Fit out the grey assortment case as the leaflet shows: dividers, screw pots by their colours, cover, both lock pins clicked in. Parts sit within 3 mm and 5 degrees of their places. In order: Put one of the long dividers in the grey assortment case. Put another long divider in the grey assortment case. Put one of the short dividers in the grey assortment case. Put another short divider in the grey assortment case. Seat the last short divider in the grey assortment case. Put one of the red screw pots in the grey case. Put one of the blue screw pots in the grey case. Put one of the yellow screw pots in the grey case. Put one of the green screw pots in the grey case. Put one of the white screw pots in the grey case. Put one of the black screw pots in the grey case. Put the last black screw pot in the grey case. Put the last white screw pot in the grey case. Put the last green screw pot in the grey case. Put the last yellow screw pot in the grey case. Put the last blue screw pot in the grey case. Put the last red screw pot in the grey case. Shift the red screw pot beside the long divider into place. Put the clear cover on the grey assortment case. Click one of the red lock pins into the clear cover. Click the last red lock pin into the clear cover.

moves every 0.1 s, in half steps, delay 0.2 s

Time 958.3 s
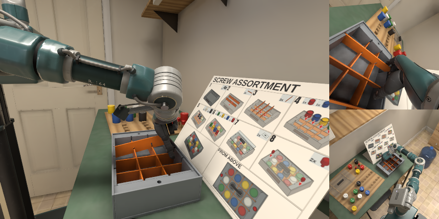C514 R504555363527595513475493597065t515492624i515600625m506543574r490540566l479539560e424491322

hold
Rm499502504
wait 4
Rm500501505
hold
R501544511
R499544516
R499544516m500502505
R499542512
R504542498m500503506
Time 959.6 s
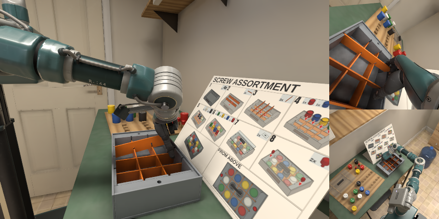C514 R503555363527595513476493597065t515492624i515600625m506542573r490540566l479539560e423491322

R505542488
R506544490m500503506
hold
R504542512
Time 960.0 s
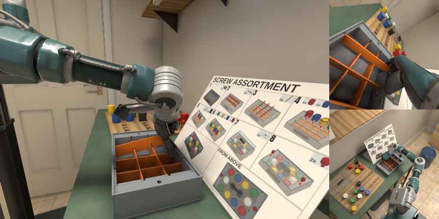C514 R504555362527595513475493597066t515492624i515600625m506544575r490540566l479539560e424491322

R500542522m500501503
R500542522m500501503
Rm499501504
R504542503
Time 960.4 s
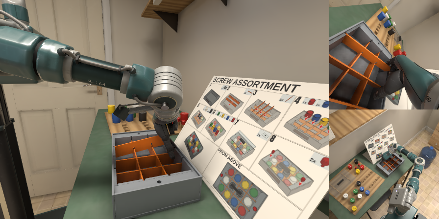C514 R503555363527595513476493597065t515492624i515600625m507543574r490540566l479539560e423491321

R506542490m499502505
R505544488
R504544495m500502504
R503544510m500501503
